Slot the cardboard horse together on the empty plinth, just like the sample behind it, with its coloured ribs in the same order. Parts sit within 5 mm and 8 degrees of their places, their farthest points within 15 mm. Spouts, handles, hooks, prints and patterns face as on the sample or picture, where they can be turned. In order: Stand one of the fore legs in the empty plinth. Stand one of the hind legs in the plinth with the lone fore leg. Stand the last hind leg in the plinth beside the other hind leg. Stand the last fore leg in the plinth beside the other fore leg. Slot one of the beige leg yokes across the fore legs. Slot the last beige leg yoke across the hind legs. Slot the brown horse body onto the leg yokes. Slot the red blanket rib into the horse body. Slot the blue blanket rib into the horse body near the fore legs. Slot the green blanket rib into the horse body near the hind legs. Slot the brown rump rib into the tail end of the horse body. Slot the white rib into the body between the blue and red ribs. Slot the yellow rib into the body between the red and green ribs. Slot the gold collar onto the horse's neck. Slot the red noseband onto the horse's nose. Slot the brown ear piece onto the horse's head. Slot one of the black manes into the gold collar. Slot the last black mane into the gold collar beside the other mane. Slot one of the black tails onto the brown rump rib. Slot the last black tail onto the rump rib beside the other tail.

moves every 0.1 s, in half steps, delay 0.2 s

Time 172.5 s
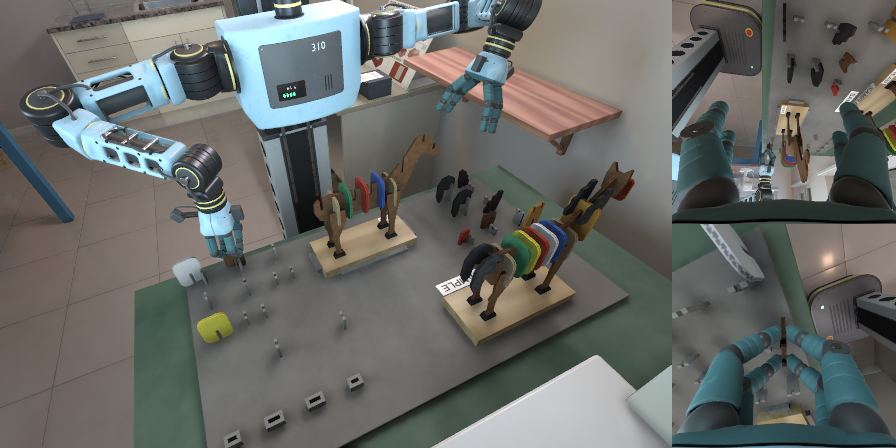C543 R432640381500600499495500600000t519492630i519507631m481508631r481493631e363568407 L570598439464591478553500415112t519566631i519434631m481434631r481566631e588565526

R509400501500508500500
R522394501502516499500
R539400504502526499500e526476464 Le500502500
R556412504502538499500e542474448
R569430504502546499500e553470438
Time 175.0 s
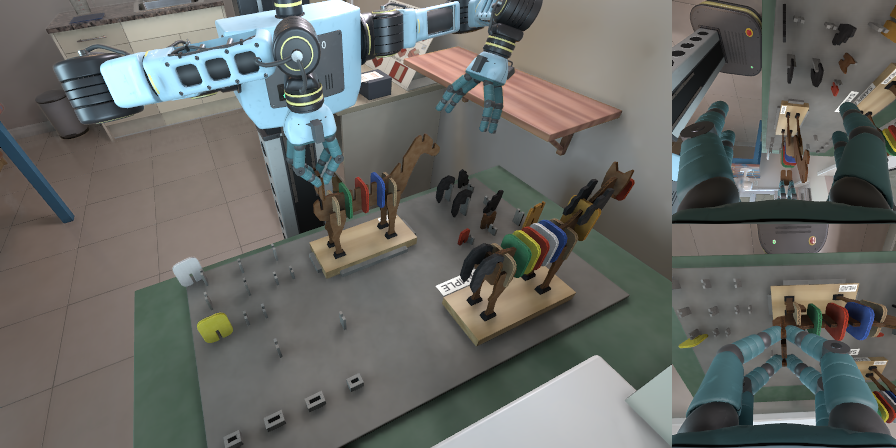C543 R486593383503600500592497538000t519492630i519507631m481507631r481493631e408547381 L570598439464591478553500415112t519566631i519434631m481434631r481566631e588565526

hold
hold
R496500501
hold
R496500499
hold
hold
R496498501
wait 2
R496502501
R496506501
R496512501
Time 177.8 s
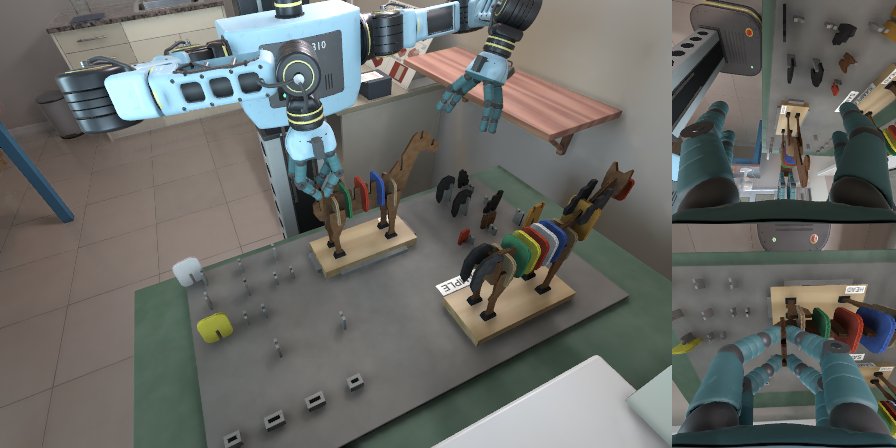C543 R486601383504600500592497539000t519492630i519507631m481507631r481493631e407551380 L570598439464591478553500415112t519566631i519434631m481434631r481566631e588565526

R498520501
R498524501
R498520501
R499518503
R499518503
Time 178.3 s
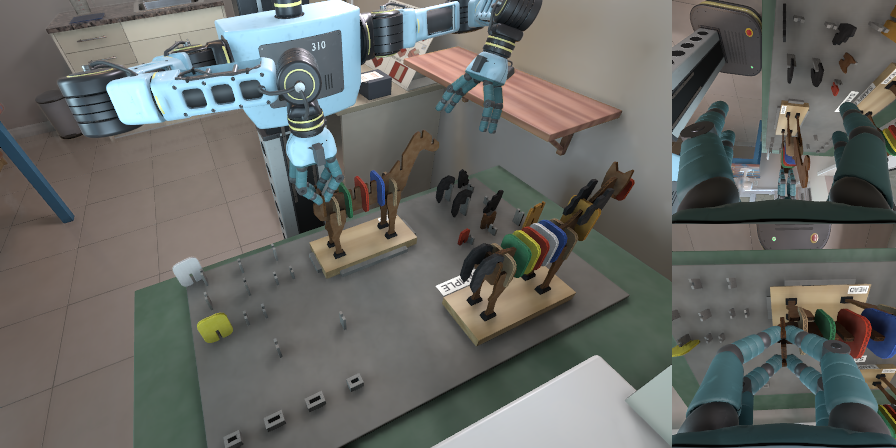C543 R486604383504600500592496539000t519492630i519506631m481507631r481493631e407552380 L570598439464591478553500415112t519566631i519434631m481434631r481566631e588565526

R499518503
R499516503
hold
hold
hold
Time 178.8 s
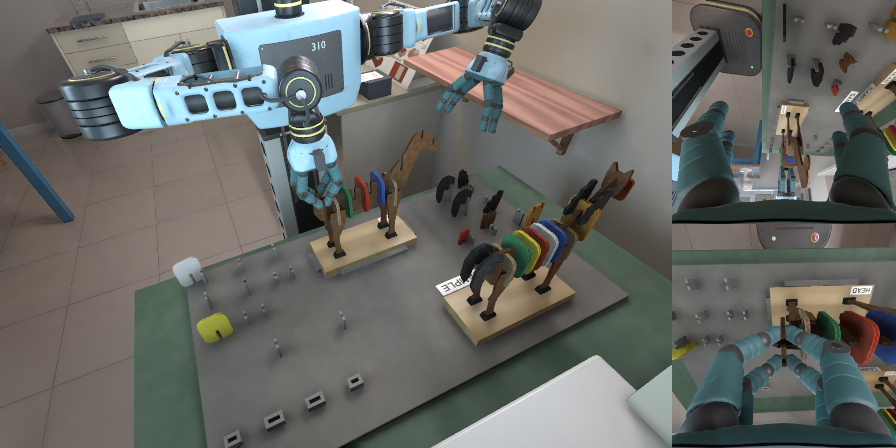C543 R486607383504600500592496539000t519492630i519506631m481507631r481493631e407553379 L570598439464591478553500415112t519566631i519434631m481434631r481566631e588565526

hold
R498500501
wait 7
Rt500521488i500465472m500465474r500535474
R498502501t500508497i500486493m500486494r500513494
R499504503t500499500i500501500m500501500r500499500
Rt500497500i500503500m500503500r500497500
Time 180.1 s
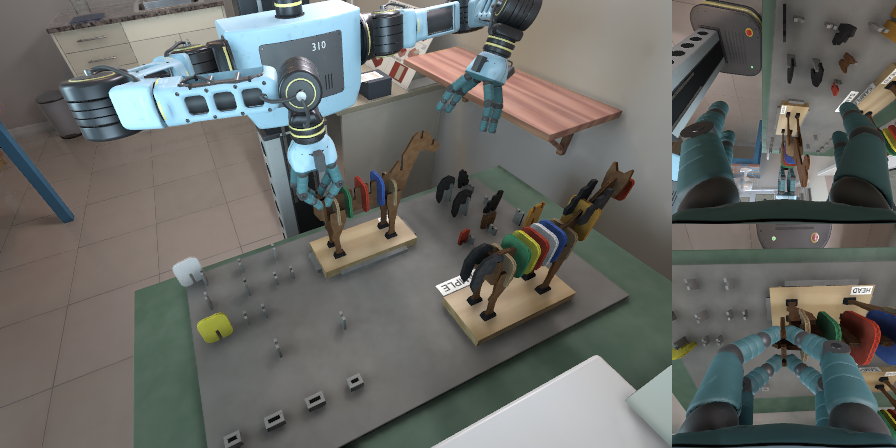C543 R486607383504600500592496539000t519492630i519507631m481508631r481493631e407554379 L570598439464591478553500415112t519566631i519434631m481434631r481566631e588565526

Rt500496500i500504500m500505500r500496500
hold
hold
R496500501t500500499i500503500m500502500r500498500
Rt500499500i500503500m500502500r500498500
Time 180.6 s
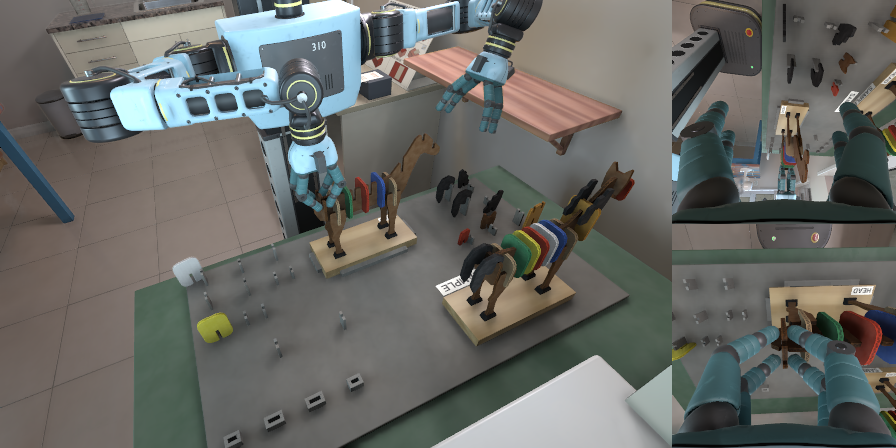C543 R486608383504600500592497539008t519487630i519511631m481512631r481488631e407554379 L570598439464591478553500415112t519566631i519434631m481434631r481566631e588565526

Ri500503500r500498500
Rt500498501r500498500
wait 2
R498486501
R498474501
R500464500501498497500
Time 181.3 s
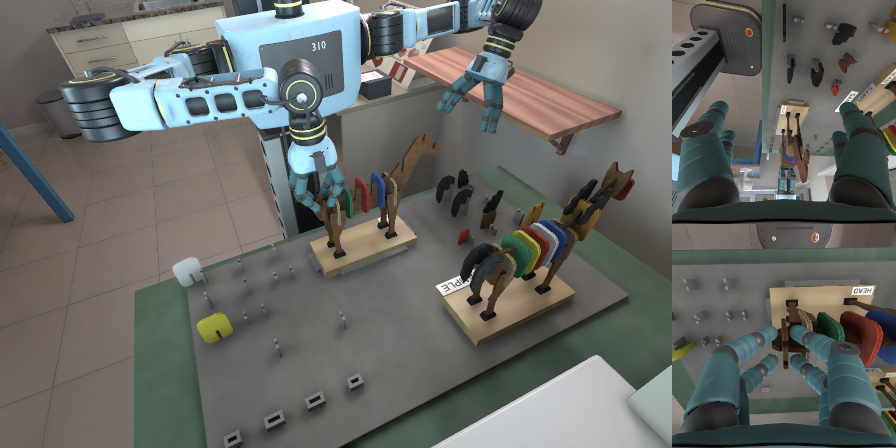C543 R486608383504600500592497539012t519486631i519514631m481515631r481485631e407554379 L570598439464591478553500415112t519566631i519434631m481434631r481566631e588565526

R501464502
R498474501
R498486501502498499500
R498494501
Rt500504500i500495500m500495500r500505500
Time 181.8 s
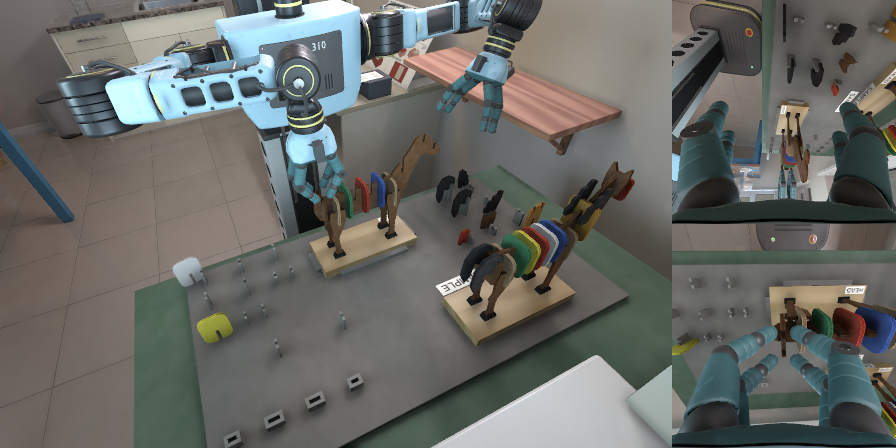C543 R486602383505600501592495540013t519486631i519515631m481515631r481485631e407552380 L570598439464591478553500415112t519566631i519434631m481434631r481566631e588565526

hold
Rt500504500i500495500m500495500r500505500
Rt500504500i500495500m500495500r500505500
Rt500504500i500495500m500495500r500505500
Rt500504500i500495500m500495500r500505500
